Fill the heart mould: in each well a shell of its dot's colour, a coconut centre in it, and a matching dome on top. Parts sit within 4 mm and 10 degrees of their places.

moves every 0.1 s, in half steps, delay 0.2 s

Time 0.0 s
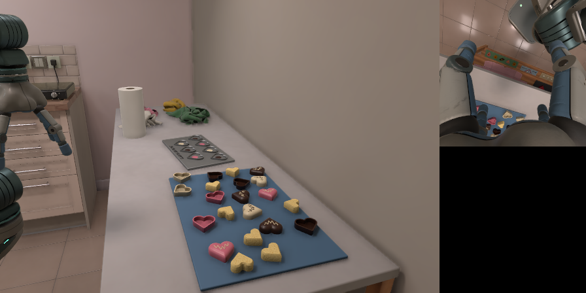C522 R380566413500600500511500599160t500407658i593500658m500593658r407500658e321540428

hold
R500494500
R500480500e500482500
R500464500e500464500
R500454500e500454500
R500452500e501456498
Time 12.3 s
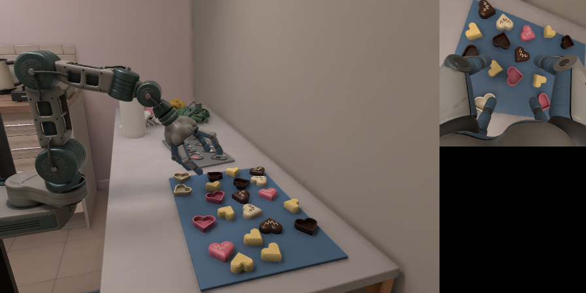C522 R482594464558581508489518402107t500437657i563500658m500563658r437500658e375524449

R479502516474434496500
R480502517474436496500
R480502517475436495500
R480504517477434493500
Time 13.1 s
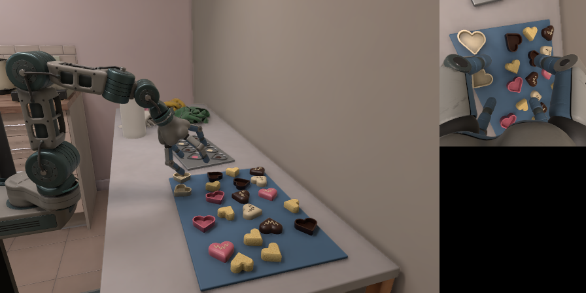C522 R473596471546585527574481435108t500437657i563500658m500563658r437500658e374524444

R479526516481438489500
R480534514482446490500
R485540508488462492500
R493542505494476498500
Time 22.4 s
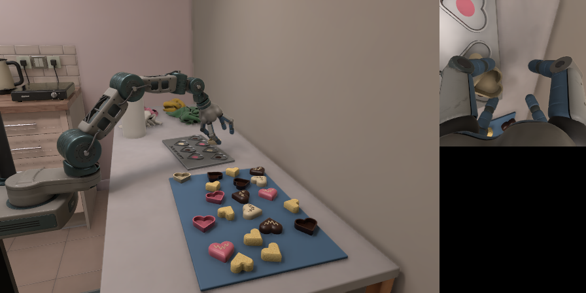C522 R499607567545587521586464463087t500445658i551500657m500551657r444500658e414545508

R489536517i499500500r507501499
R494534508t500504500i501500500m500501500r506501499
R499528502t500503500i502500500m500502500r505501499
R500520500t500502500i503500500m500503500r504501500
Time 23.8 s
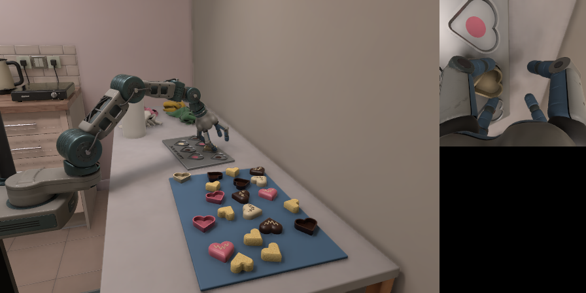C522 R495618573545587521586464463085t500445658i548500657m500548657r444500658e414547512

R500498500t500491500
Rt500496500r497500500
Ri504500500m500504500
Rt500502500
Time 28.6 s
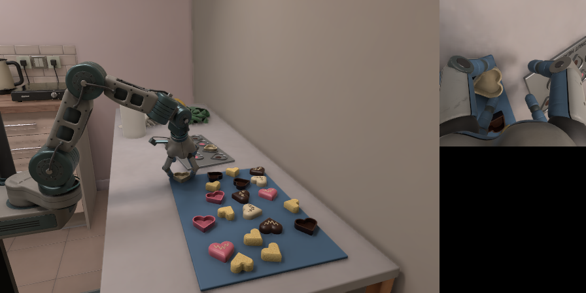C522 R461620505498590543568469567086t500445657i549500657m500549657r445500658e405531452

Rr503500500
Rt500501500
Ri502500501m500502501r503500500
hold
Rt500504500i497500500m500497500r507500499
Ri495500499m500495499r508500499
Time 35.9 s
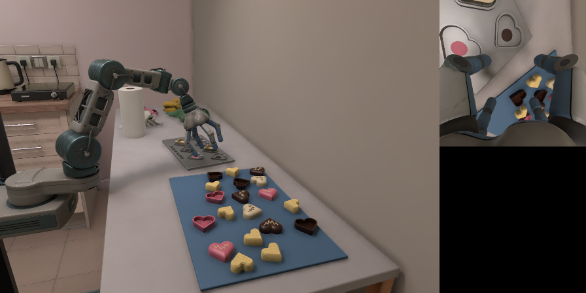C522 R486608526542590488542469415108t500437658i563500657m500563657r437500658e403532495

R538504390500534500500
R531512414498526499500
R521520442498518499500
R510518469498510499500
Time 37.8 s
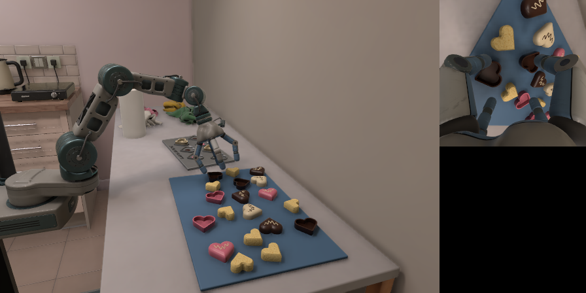C522 R498612492535590474509469405108t500437658i563500657m500563657r437500658e413536486

R504534495
R501526498
R500514500
hold
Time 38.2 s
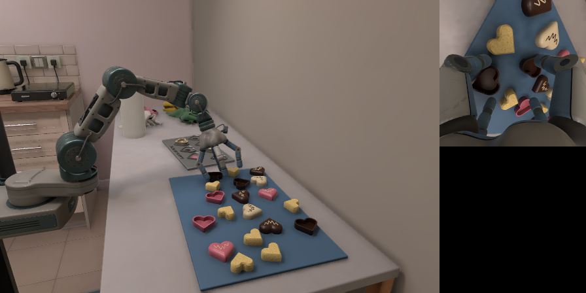C522 R500618491535590473509469405108t500437658i563500657m500563657r437500658e415538486

hold
Ri499500500m500499500
Rt500504500i494500500m500493500r506500500
Ri495500500m500495500r504500500
Rt500505500i495500500m500495500r504500500
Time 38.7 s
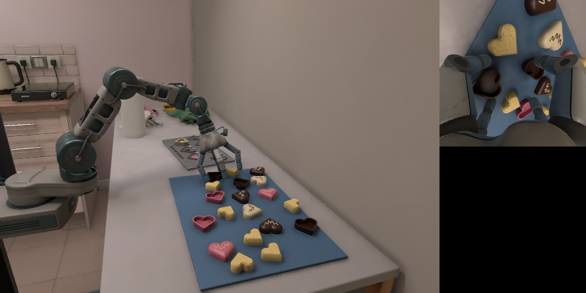C522 R500620491535590473509469405108t500437658i563500657m500563657r437500658e416538486

Rt500505500i496500500m500496500r505500500
Rt500502500i496500500m500496500r504500500
Rt500504499i492500499m500492499r508500499
hold
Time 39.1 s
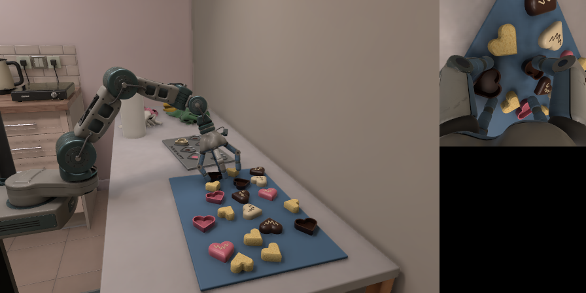C522 R500620491535590474509469405098t500441658i558500657m500558657r441500658e416538486

Rt500506499i493500499m500493499r507500499
Rt500505500i497500500m500496500
Rt500503500i500500501m500499500r504500499
Ri502500501m500502501r503500500
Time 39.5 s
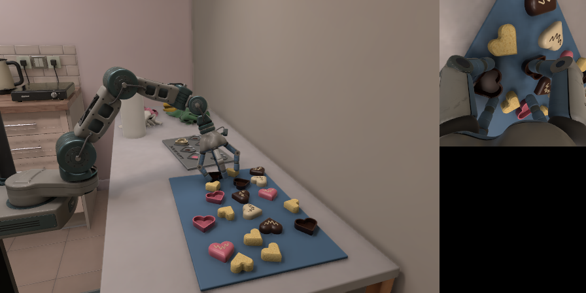C522 R500620491535590474509469405087t500444657i550500657m500550657r445500657e416538486

Rt500502500
Ri502500500m500503500r503500500
Rt500501500m500502500r503500500
Ri502500500m500502500
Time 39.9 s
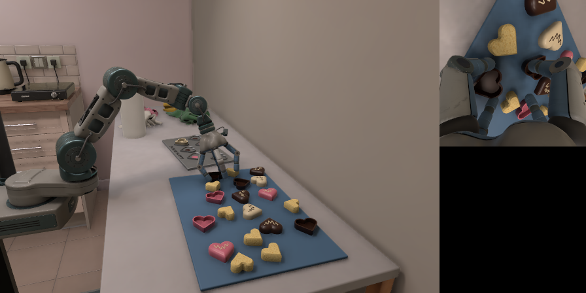C522 R500620491535590474509469405086t500445657i551500657m500550657r444500657e416538486

Rt500504500i497500500m500497500r507500500
Rt500505500i496500500m500496500
R500488500500498500500i495500499m500495499r508500499
R500468503500496500500
R500454521500486500500t500505500
R497454550500470500500
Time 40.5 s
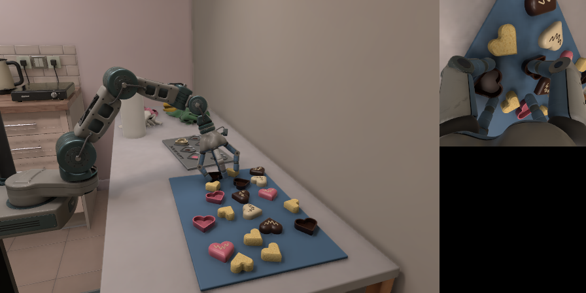C522 R500620491535590474509469405085t500445657i549500657m500549657r445500658e415538486

R498464577500456500500t500504499i501500500m500500501r506500499
R495480593500446500500m500501501
R496492601500440500500t500503500i502500501m500502501r505499500
R493498601500440500500m500502500
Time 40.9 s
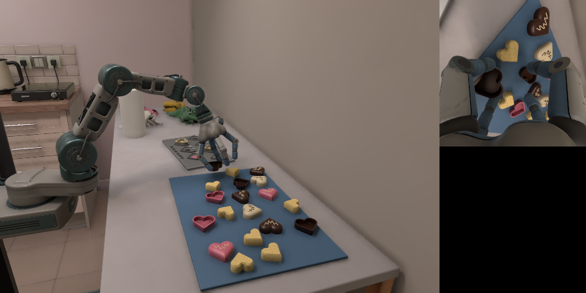C522 R500611498539590479523469408082t500445658i547500656m500546656r445500657e412535486

R493498601500440500500m500501500
R490500602502440501500t500505499i499500499m500499499r507499499
R489502596502442501500i498500499r508499499
R490504586502446501500
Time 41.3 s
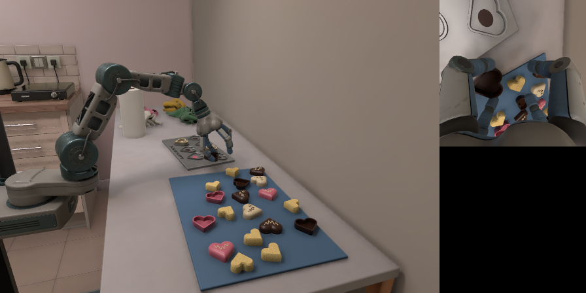C522 R499609522544590499563468429084t500445658i549500657m500548657r444500658e410535489

R490508570502456501500t500504500
R493516549502470501500i501500500r507500499
R497516529501484498500t500503500m500501501
Rr506500500
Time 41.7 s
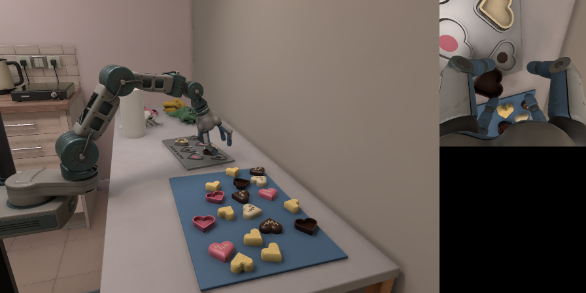C522 R497610539541590514584469455082t500446657i547500656m500547656r445500658e412537492

hold
R500500497502500501500t500504500i499500501m500499500r507499500
Ri499500500
hold
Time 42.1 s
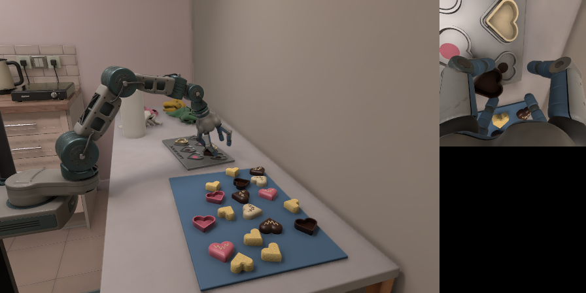C522 R496612545540590518588468464084t500445657i548500656m500548657r445500658e413538493

R502500501i501500500m500501500r506499499
R511500509r505499499
R523502519t500503499i502500500m500502500r505499499
R533506526r505499499
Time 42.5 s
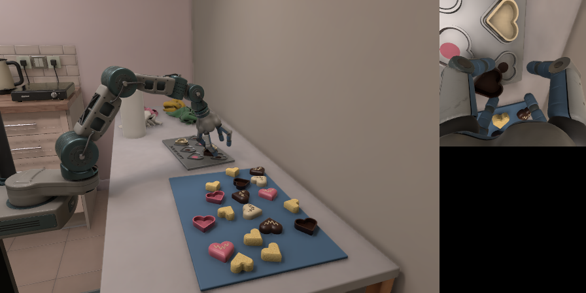C522 R496612544539590519588469464083t500445658i547500657m500547657r445500658e413538492

R538512530t500504499m500499500r506499499
R533518526t500505500i498500500m500498500r508499499
R523522519r508499499
R512520510501500498500
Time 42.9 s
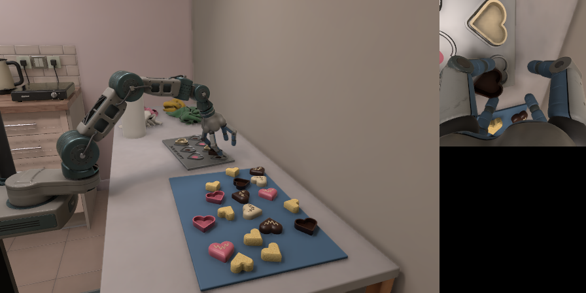C522 R501613548539590518588469464085t500445657i549500657m500548657r444500657e418543498

R506514502
R501508498t500503500i501500500m500501500r506499500
Ri502500500m500502500r505499500
Rt500502500i503500500m500503500r504499500
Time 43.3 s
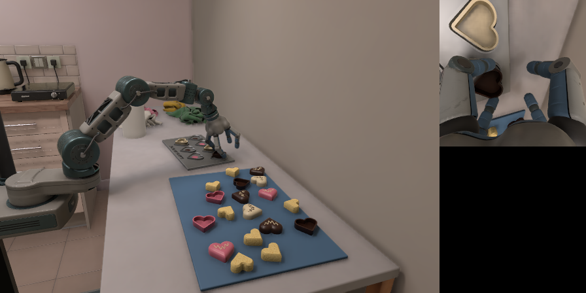C522 R506617552539590519588469464083t500445657i547500657m500547657r445500657e421547500

Rm500502500
R500500500t500504499i499500500m500499500r507499499
Rt500502500i499500500m500499500r504500500
R502500501t500500501r499500500
Rt500498500i502500500m500502500r497500500
R502498501t500496500i505500500m500505500r496500500
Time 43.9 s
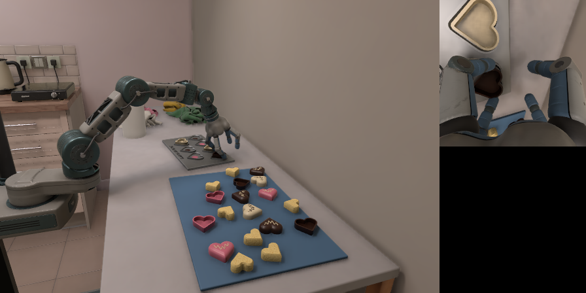C522 R506618552539590519588469463084t500445657i549500657m500548657r444500658e421547500

Rt500491499i513500500m500514500r492500500
R500496500t500492500r492500500
Rt500497500i509500501r497500500
Rm500504500
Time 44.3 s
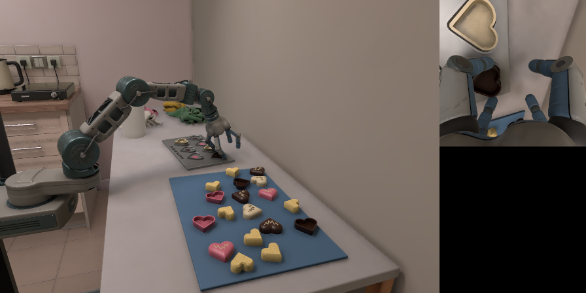C522 R506618552539590519588469463094t500440658i554500657m500553657r440500658e421547501

hold
hold
R498478496500498500500r501500500
R497456485500496500500
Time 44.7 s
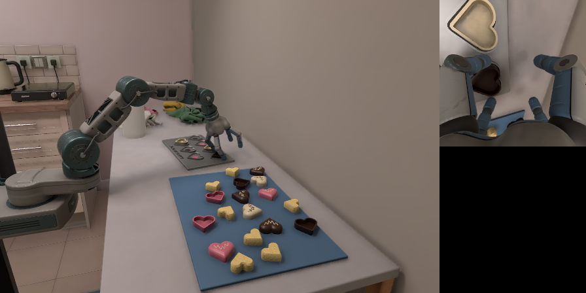C522 R506618552539590519588469463106t500437658i563500658m500562657r436500658e421547501

R493452447500484500500
R488466409500474500500t500505500i495500500m500496501r505500500e488466409
R486480378500466500500
R483492365499460502500t500501500i498500500m500497500r502500500
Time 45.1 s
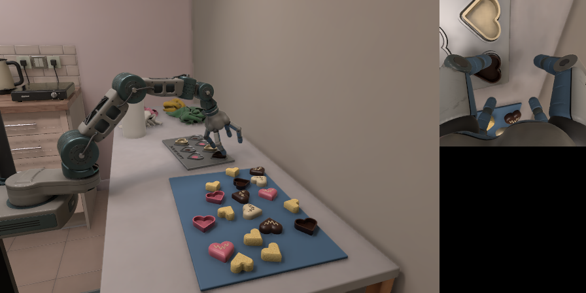C522 R505610545538590522590469470106t500437658i563500658m500562657r437500658e419544496

R479498364500458503500t500504499i493500499m500492499r507500499
R479502364500458503500t500502500i497500500m500497500r503500500
R479500361502460501500t500506500i493500500m500494500r507500500
R477500363502460501500t500499500i502500500m500503500r498500500
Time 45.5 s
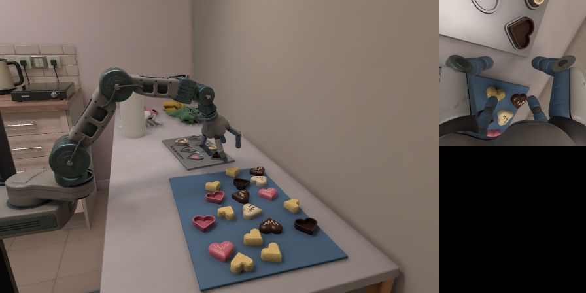C522 R501608519531590531595468496095t500442657i557500657m500556657r443500657e416537473

R477500363500460503500t500498500
R479502364500460503500i504500500
R480504373500462503500
R481506387500466503500
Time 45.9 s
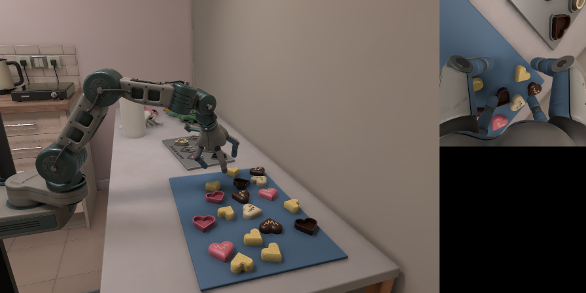C522 R496608491521590538592469523095t500442657i557500657m500557657r443500657e415536454

R487516416499476502500
R493524447500484500500
R494518476
hold
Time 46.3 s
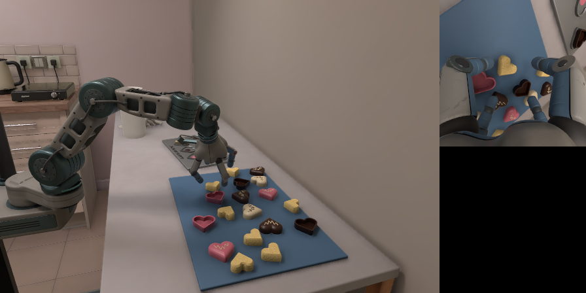C522 R493610470512590541586469542097t500442657i558500658m500558657r442500657e419541440

hold
hold
hold
R506506490
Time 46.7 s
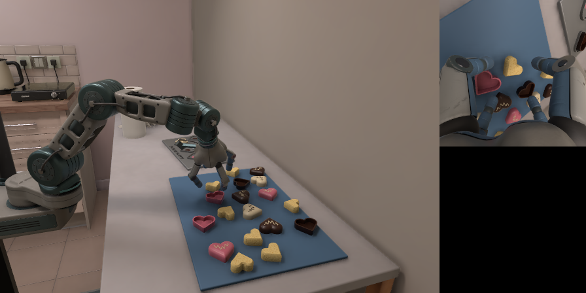C522 R492612469512590542585469543097t500442657i558500658m500558657r442500657e419542438

R511514481500500503500
R511526481
R509536486
R504534493
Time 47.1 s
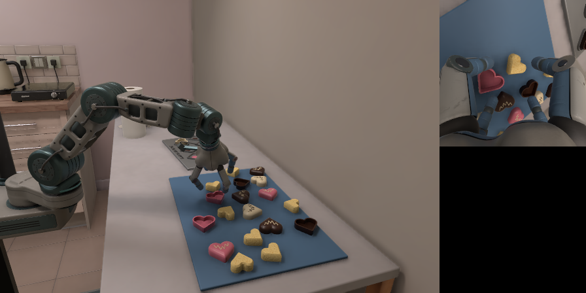C522 R494614466511590542585470543097t500442657i558500658m500558657r442500657e421543437

R501526496
R500514500
hold
hold
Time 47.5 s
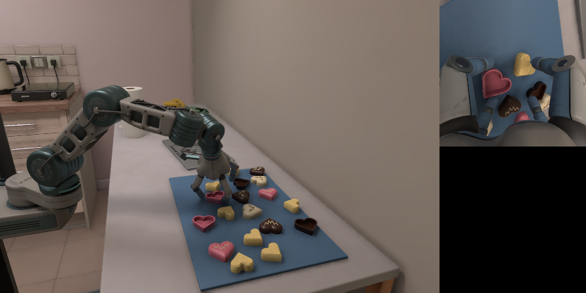C522 R494620465510590542585470543097t500442657i558500658m500558657r442500657e423545436

R500500500t500501500i499500500m500499500r501500500
Rt500504500i494500500m500494500r506500500
Rt500501500i499500500m500499500r501500500
Rt500504500i494500500m500494500r506500500
Rt500505500
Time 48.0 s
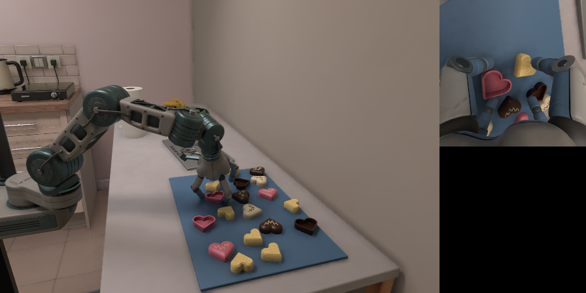C522 R494620465510590542585470543094t500443657i557500658m500556657r443500657e423545436

Ri495500500r505500500
Rt500502500
Rt500503499i494500499m500494499r507500499
hold
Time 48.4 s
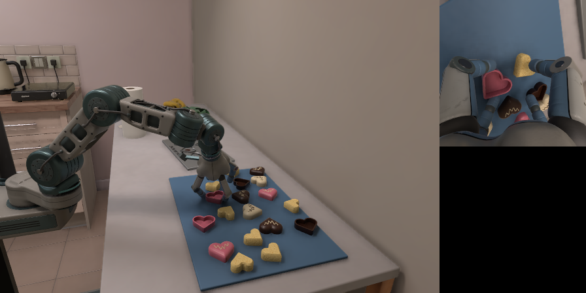C522 R494620465510590542585470543085t500447657i552500658m500552657r448500657e423545436

Rt500505499i494500499m500494499r508500499
Rt500505500m500496500
hold
Rt500503500i500500501m500500501r505500499
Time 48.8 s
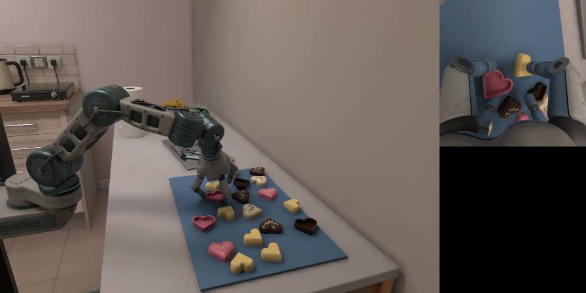C522 R494620465510590542585470543078t500449657i546500657m500546656r450500657e423545436

Ri502500501m500502501r504500500
Rt500502500i503500500m500503500r503500500
Rm500503500r502500500
Rt500501500i502500500
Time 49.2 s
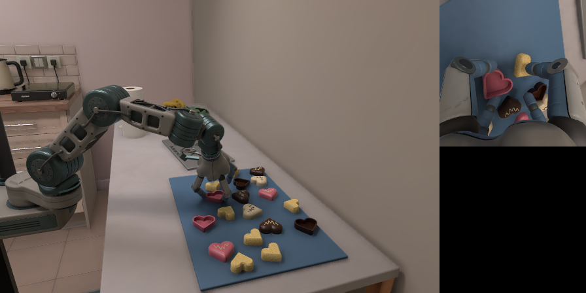C522 R494620465510590542585470543077t500449657i545500657m500545657r450500657e423545436

Rt500504499i498500499m500498499r506500499
Ri497500499m500496499r507500499
R500488500t500505500i496500500r508500499
R499468502i497500500m500497500
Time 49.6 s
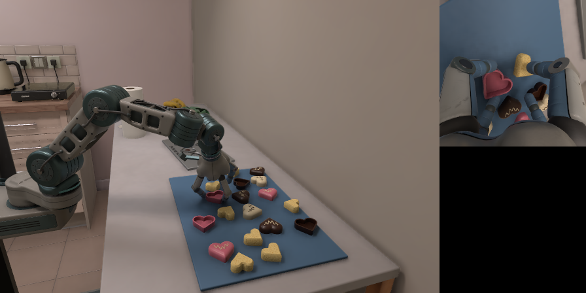C522 R494620465510590542585470543079t500449657i547500657m500547657r449500657e423545436

R494452519500508497500r508500499
R488446548500524500500e458458525
R481452575500538500500e438446542
R476468593500548500500
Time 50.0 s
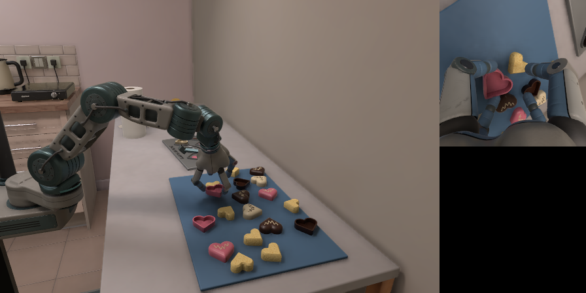C522 R494613467513590542587469540074t500450658i543500657m500543656r450500657e421543437

R473486603500554500500
R472496605498556499500
R469500602498556499500
R467498601498558499500
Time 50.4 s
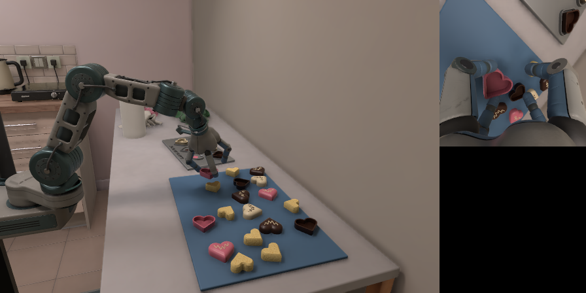C522 R489608487526590535595470507074t500450658i543500656m500542656r450500657e407532448

R466498602498558499500
R466500602499558502500
R466500602499558502500
R466500602498558499500
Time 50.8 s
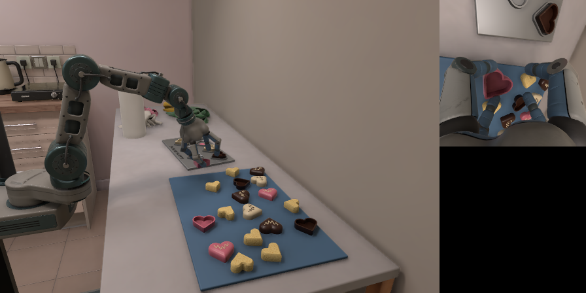C522 R483608507538590521590469468074t500450658i543500656m500542656r450500657e397527462

R463500602498556499500
R463500602498556499500
R464504595497554500500
R466510587497550500500
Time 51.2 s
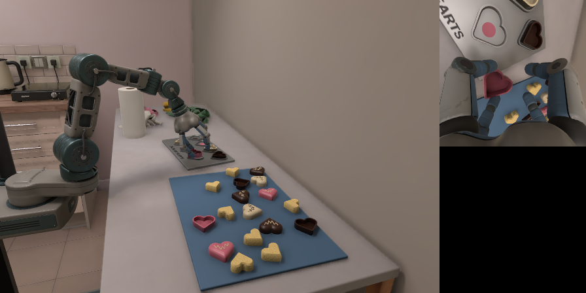C522 R477608525543590506572469438074t500450658i543500656m500542656r450500657e395527480

R472518568500540500500
R481526544500526500500
R490522521498512499500
R498512509
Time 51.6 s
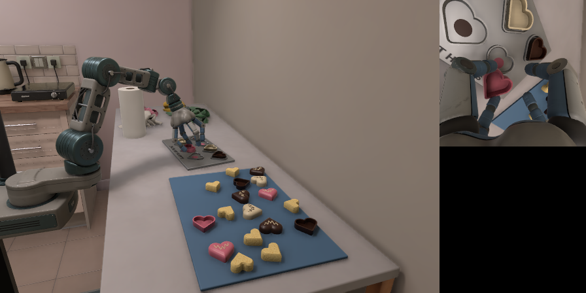C522 R469610544542590489545469416074t500450658i543500656m500542656r450500657e395531502

hold
hold
hold
hold
R512502502503500500500
